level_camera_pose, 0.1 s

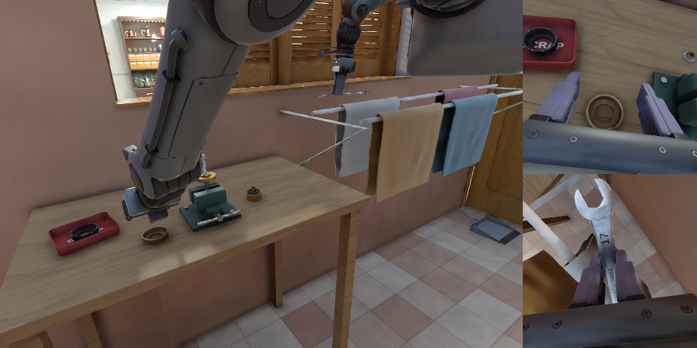R 294 113 1147, -14 99 0, -4 0 100, 18. L -269 290 564, -46 58 68, 83 0 56, 72. Base. Camera 370, -2 36 93, 100 4 0
R574528537486599500496500600018 L433573391454558568583500556072 B500500500

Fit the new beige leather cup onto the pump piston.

R573528537486599500496500600008 L434574391455558568584500555072
